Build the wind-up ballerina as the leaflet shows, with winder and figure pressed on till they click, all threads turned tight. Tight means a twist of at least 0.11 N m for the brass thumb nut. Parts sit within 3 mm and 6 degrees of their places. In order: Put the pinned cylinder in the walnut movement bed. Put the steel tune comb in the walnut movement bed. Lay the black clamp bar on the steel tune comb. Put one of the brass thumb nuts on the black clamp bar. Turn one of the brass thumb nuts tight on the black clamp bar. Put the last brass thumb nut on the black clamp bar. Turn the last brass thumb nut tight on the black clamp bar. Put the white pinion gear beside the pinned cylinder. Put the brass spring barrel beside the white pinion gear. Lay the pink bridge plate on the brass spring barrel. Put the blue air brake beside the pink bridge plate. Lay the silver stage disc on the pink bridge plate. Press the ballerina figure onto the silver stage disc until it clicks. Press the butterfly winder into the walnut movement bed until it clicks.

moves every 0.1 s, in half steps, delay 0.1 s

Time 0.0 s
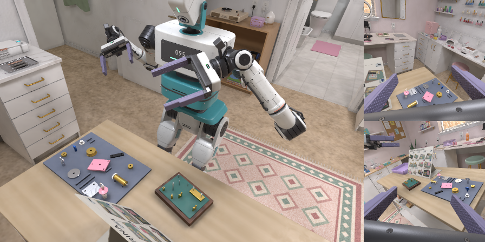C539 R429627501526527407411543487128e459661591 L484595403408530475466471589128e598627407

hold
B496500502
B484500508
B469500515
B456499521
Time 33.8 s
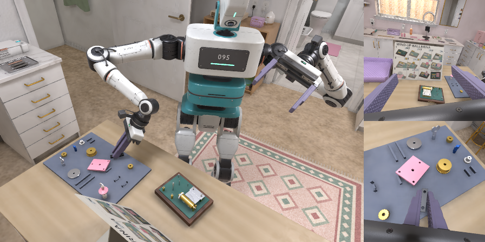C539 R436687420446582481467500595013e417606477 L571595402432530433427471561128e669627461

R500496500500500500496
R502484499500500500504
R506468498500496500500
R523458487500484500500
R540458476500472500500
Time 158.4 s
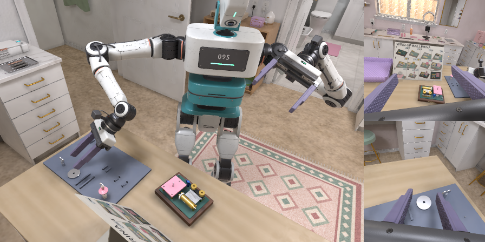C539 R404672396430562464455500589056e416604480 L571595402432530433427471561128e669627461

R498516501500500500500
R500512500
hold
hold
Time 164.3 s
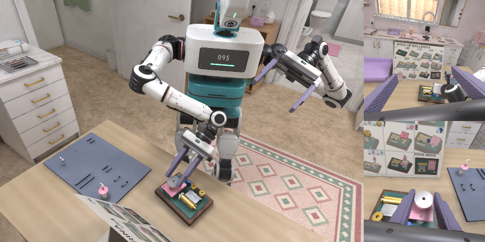C539 R497670376444561444429500571044e467604435 L571595402432530433427471561128e669627461

R500510500
R500512500
R500514500
R500514500
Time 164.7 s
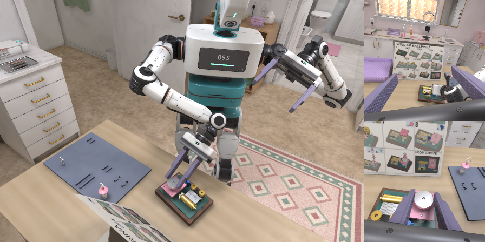C539 R497673376444561444429500570044e468606435 L571595402432530433427471561128e669627461

R500512500
R500510500
R500508500
hold
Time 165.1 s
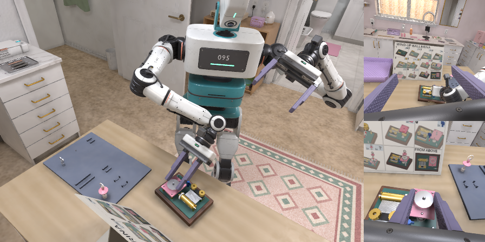C539 R497675376444561444429500570044e468607435 L571595402432530433427471561128e669627461

hold
R500500500
hold
hold
R500500500500500500510
R500500500500500500507
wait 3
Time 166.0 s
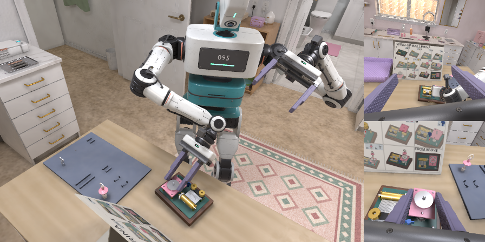C539 R497675376444561444429500570054e468607435 L571595402432530433427471561128e669627461

hold
R498492501500502500500
R496478500499504498500
R484468498499510492495
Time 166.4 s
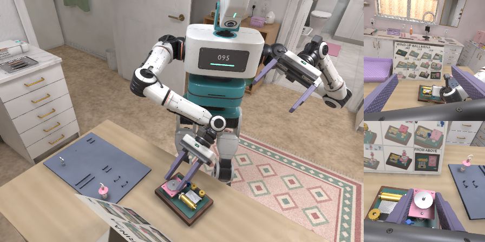C539 R497673376444562445430500571051e468606435 L571595402432530433427471561128e669627461

R469470497500518485500
R458476497503526480495
R454482497504530477500
R451484496502530478495
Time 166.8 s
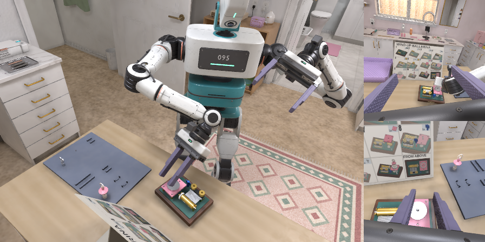C539 R489668376444570456444508583041e460604437 L571595402432530433427471561128e669627461

R452486498502530478500
R452486498502530478496
R454486497502528478500
R453488495502528478497
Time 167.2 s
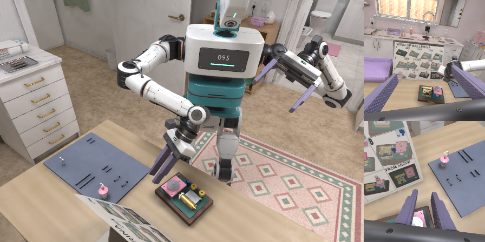C539 R478665375449580469466514593032e453603441 L571595402432530433427471561128e669627461

R453490495502530478500
R454492497502530478500
R452494498501530480500
R452496498501530480496e479492513
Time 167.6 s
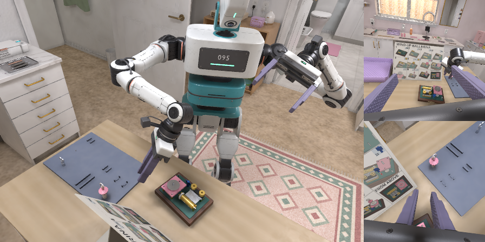C539 R468663374457588481490516598029e448603444 L571595402432530433427471561128e669627461

R453496495502528478500
R453496495502528478500
R452502498502530478500
R454502497502530478500
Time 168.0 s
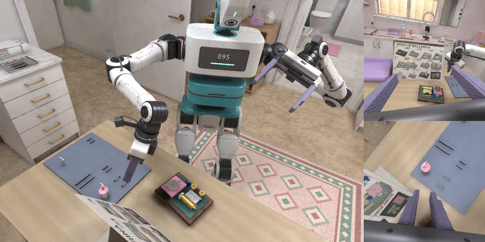C539 R458662373470595491515514598025e444602446 L571595402432530433427471561128e669627461

R453504495500530478500
R453504495500528478500
R452504498502528478500
R454504497502528478500
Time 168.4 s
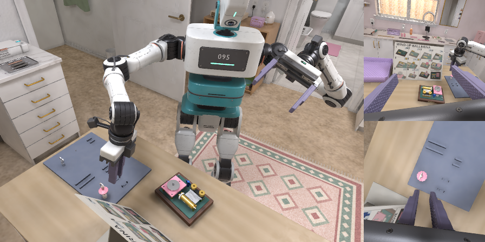C539 R448663372483599497536509593025e442603447 L571595402432530433427471561128e669627461

R458504497501526480500
R464504497500522485500
R473504498500516489500
R484504498500510494500
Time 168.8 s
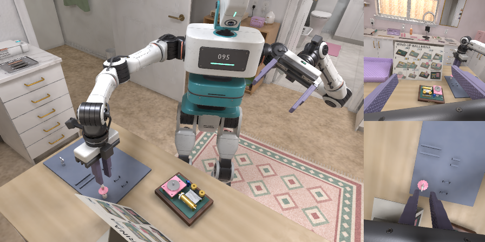C539 R439664372498600500554501584025e443603447 L571595402432530433427471561128e669627461

R491504499500506496500
R493506498501504497500
R497506499
R500506500
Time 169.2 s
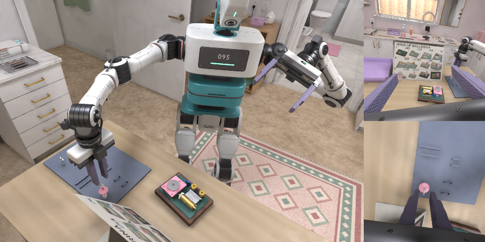C539 R438665371501600500557500582025e444603446 L571595402432530433427471561128e669627461

hold
hold
hold
R498516501
R498534501500502500500
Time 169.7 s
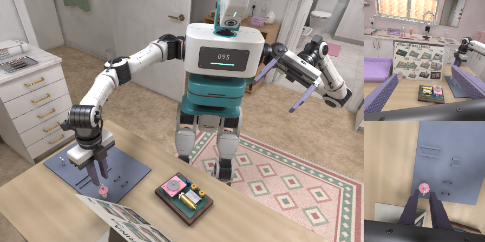C539 R438666371500600500557500582025e443604446 L571595402432530433427471561128e669627461

R498544501
R498542501498500501500
R500532500
R500522500
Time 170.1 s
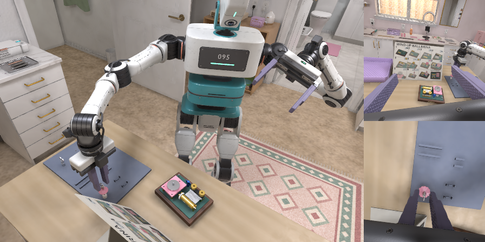C539 R437675372500600500557500582025e443608447 L571595402432530433427471561128e669627461

R500514500
R500508500
R500504500
hold
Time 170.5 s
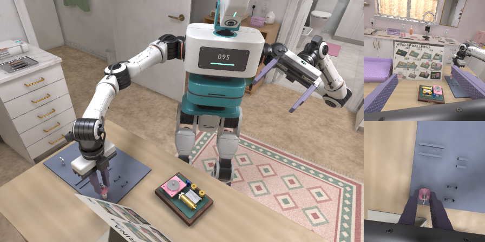C539 R437677372500600499557501582025e443609447 L571595402432530433427471561128e669627461

hold
hold
R500500500500500500495
hold
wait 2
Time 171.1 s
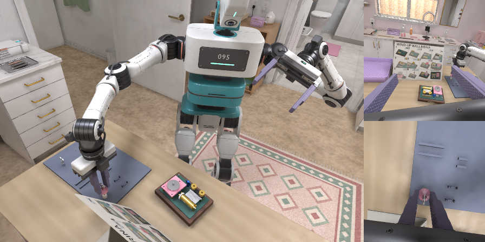C539 R437678372500600499557501582022e443609447 L571595402432530433427471561128e669627461

R500500500500500500495
hold
R500500500500500500495
hold
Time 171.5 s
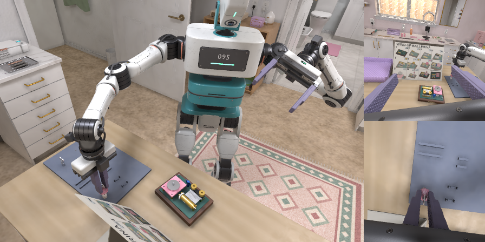C539 R437678372500600499557501582011e443609447 L571595402432530433427471561128e669627461

R500500500500500500497
hold
R500490500500500500497
R502474499500498500500
R509462501500488500500
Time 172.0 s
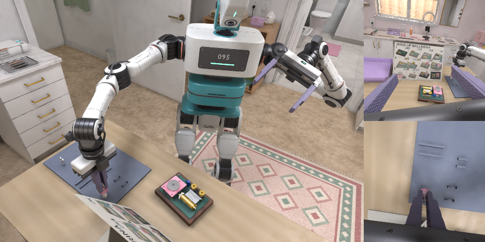C539 R438675372500600500557500582010e442608447 L571595402432530433427471561128e669627461

R518460502500476500500
R525466503500468500500
R527474502500464500500
R527482502502462499500
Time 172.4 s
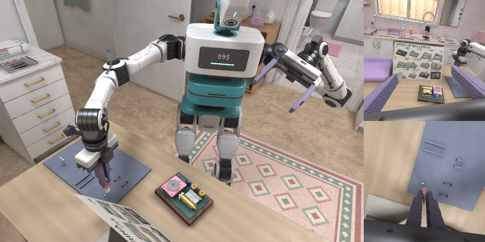C539 R442668372500600499537501593010e441605448 L571595402432530433427471561128e669627461

R527486502502462499500
R529486502500462500500
R527486502500462500500
R527486504500464500500
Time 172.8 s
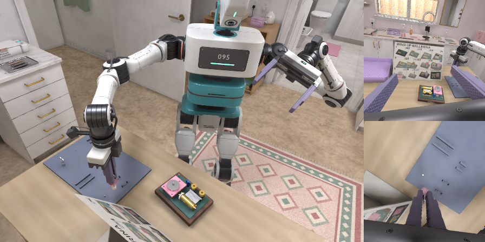C539 R448665373500600500509500600010e442604447 L571595402432530433427471561128e669627461

R529486503500464500500
R527486502500462500500
R527488502500462500500
R527488502502464499500
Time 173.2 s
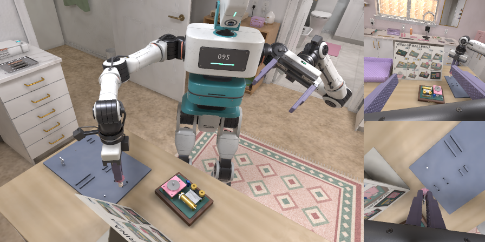C539 R454662373500600499481500598010e442603447 L571595402432530433427471561128e669627461

R527488502502464499500
R529488502500462500500
R529490502500462500500
R527490502499464498500
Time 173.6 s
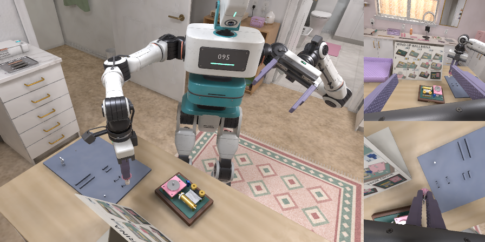C539 R460659374500600500454500589010e443602446 L571595402432530433427471561128e669627461

R527492502499464498500
R527492502500462500500
R529494503500462500500
R529494503500464500500
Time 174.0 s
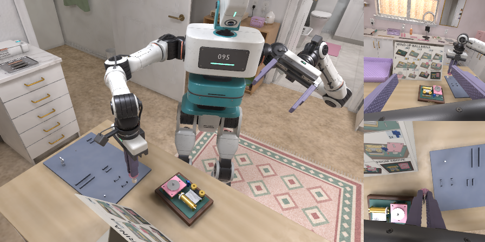C539 R466658374500600500431500572010e444601446 L571595402432530433427471561128e669627461

R527494502500464500500
R527496502500462500500
R527496502502462499500
R527496502502464499500
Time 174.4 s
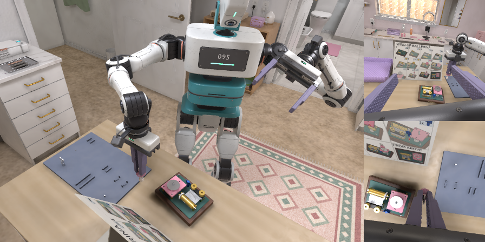C539 R472657375500600500413500550010e446601444 L571595402432530433427471561128e669627461

R527498502500464500500
R527500502500462500500
R529500502500462500500
R529500502500464500500
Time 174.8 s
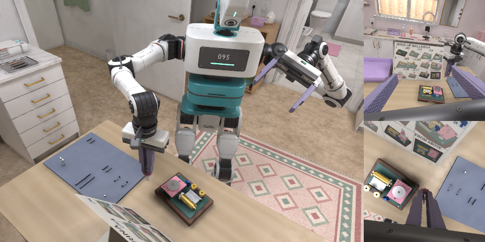C539 R477656376500600500404500527010e448601444 L571595402432530433427471561128e669627461

R527500502500464500500
R527500502499462498500
R527502502499462498500
R527502502500464500500
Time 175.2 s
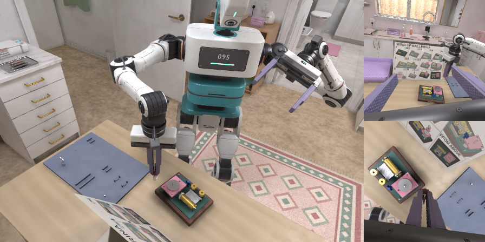C539 R484656376500600500400500495010e450601442 L571595402432530433427471561128e669627461

R529504503500464500500
R529502503500462500500
R527504502500462500500
R527502502500464500500
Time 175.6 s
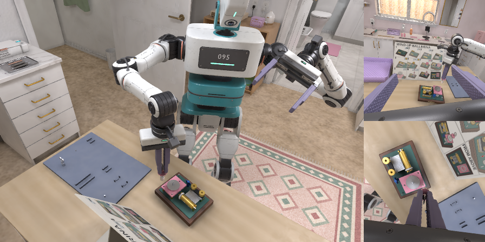C539 R490657377500600500406500467010e453601441 L571595402432530433427471561128e669627461

R527502502500464500500
R527502502500464500500
R525504503500466500500
R520506503502472499500
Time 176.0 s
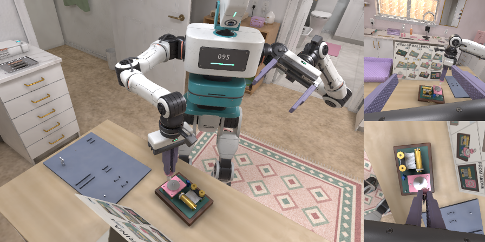C539 R496658377500600500418500443010e455601440 L571595402432530433427471561128e669627461

R515506500502480499500
R509508501500486500500
R505512502500492500500
R503512501500496500500
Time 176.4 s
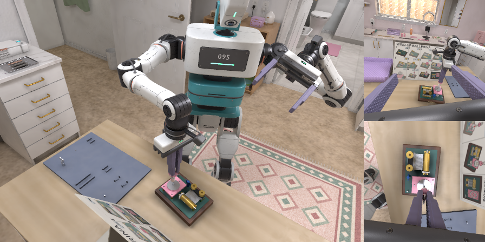C539 R498659378500600500425500434010e457602439 L571595402432530433427471561128e669627461

R502510499
hold
hold
hold
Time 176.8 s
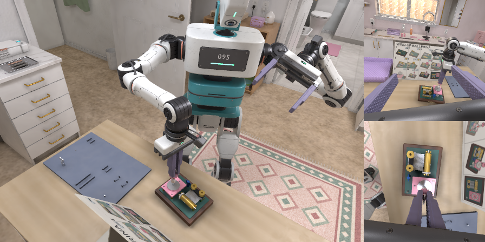C539 R499661378500600501425500433010e457603439 L571595402432530433427471561128e669627461

R499502498499498498500
R501504497497494499500
R502508499
R500508500500498500500
R500508500
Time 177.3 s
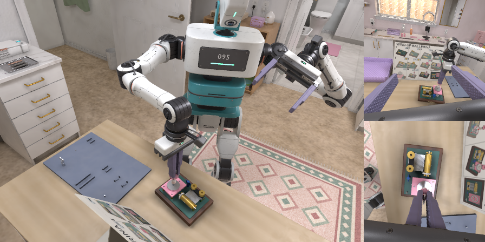C539 R499662377500600499427500431010e456603439 L571595402432530433427471561128e669627461

R500510500
R500510500
R500508500
R500508500
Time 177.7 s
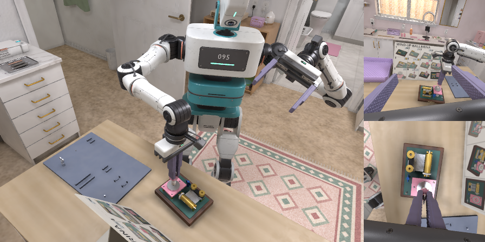C539 R499664377500600500427500431010e456604439 L571595402432530433427471561128e669627461

R500506500
hold
hold
R500506500
R500510500
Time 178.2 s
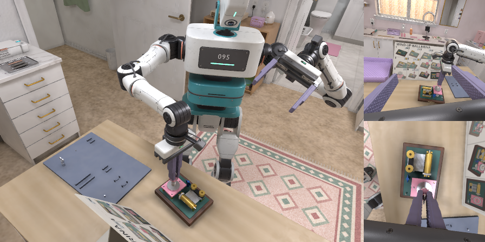C539 R499665377500600500427500431010e456605439 L571595402432530433427471561128e669627461

R500514500
R500518500
R500522500
R500526500
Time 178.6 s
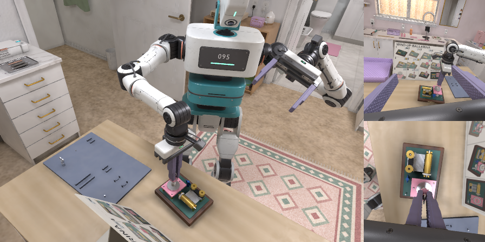C539 R499665377501600499427500431010e456605439 L571595402432530433427471561128e669627461

R498528501
R498528501
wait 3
R499518503
R499512503
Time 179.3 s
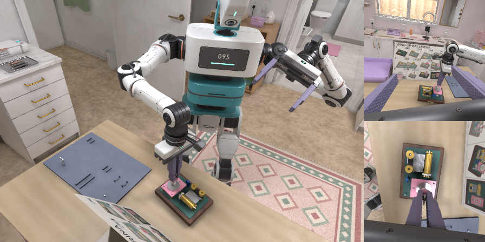C539 R499666377501600499427500431010e456605439 L571595402432530433427471561128e669627461

R498508501
R498502501
R500500500
R500496500
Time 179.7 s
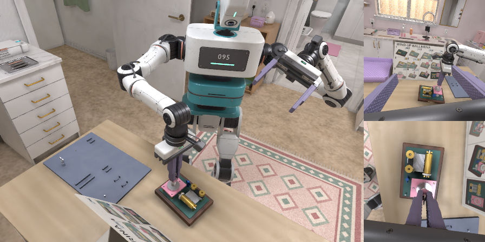C539 R499666377500600499427500431010e456605439 L571595402432530433427471561128e669627461

hold
hold
hold
R500496500500500500505
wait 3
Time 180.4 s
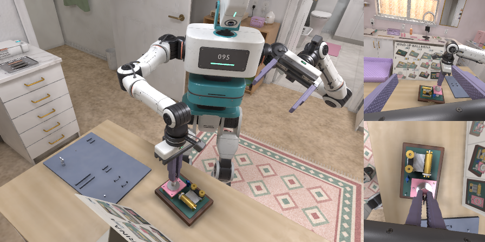C539 R499665377500600499427500431015e456605439 L571595402432530433427471561128e669627461

R501492502
R499476503
R486454503
R467434509500498500500
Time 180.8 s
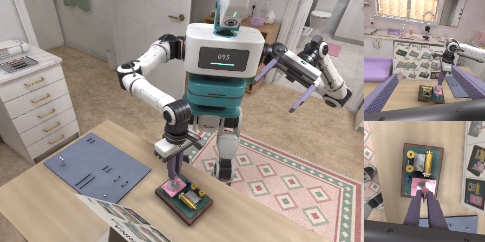C539 R499661377501600499427500431015e455602439 L571595402432530433427471561128e669627461

R439436515500496500500
R413458524500496500500
R397480528503496501500
R394490527503494501500
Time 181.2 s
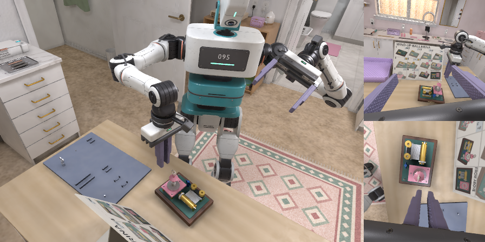C539 R483650381500600499429500429015e444598446 L571595402432530433427471561128e669627461

R395494528500494500503
R393498529500494500500
R393502527502494499500
R394504527503494501500
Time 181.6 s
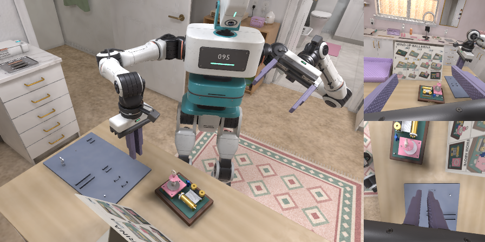C539 R463649387500600499432500427017e434599454 L571595402432530433427471561128e669627461

R395508528501494502500
R395512528500494500500
R394516527500496500500
R394520527501496502500
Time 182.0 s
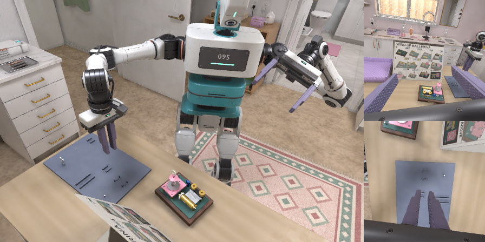C539 R440650393501600500436500424018e425600464 L571595402432530433427471561128e669627461

R394522527501494502500
R397526528500494500500
R397528528500494500500
R396530526499494503500
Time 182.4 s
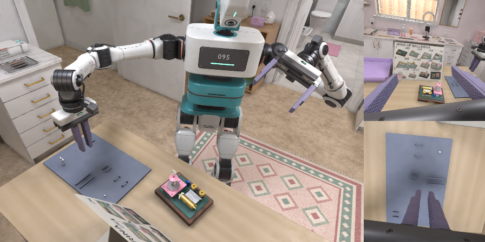C539 R414656399501600500439501421018e419602473 L571595402432530433427471561128e669627461

R400528524499496503500
R408528523501496502500
R426528519501496502500
R451530511
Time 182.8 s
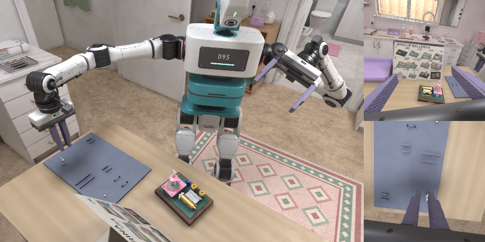C539 R395662404501600500442500419018e418603475 L571595402432530433427471561128e669627461

R474526506498498501500
R490522502
R496516501
R500510500
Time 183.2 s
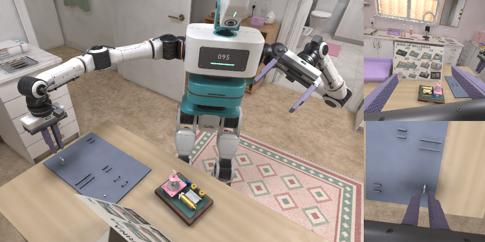C539 R388667406501600500443500418018e418605475 L571595402432530433427471561128e669627461

R502506499
hold
hold
R500500500
